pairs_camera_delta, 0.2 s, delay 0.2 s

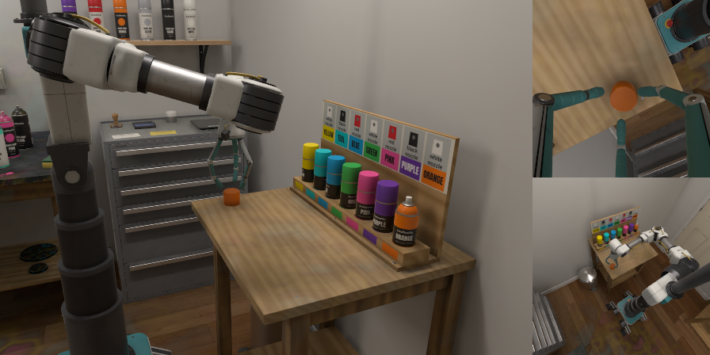R -104 17 1295, 0 95 33, -80 -20 57, 61, tips 0 -37 199, 32 18 199, -31 18 199. Base. Camera 1364, 1 -94 -33

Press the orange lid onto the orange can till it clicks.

position x=-6 y=+2 z=+5 rotation rx=+0.3 ry=-0.1 rz=+0.1 index index_x=+0 index_y=+0 index_z=+0 middle middle_x=+0 middle_y=+0 middle_z=+0 | base forward=+0 left=+0 turn_left=+0.0
